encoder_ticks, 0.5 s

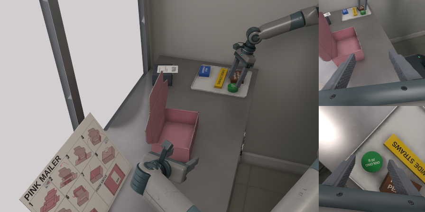R joints 21 84 -44 103 85 -52 -21, 489 -544 65, 25 18 -95, 59 -80 0, 79. L joints 64 65 -74 100 138 -64 -81, 530 231 246, -12 -86 -49, -99 14 0, 80. Torso joints 782. Base. Camera 304 963 1051, 30 -73 -61, -93 -35 -4
2284,2998,1546,3223,3014,1457,1812,79,2777,2787,1210,3187,3616,1315,1121,80,782,0,0,2048

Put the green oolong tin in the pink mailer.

2264,2961,1532,3182,2992,1485,1793,73,2777,2788,1210,3187,3616,1315,1121,80,782,0,0,2048
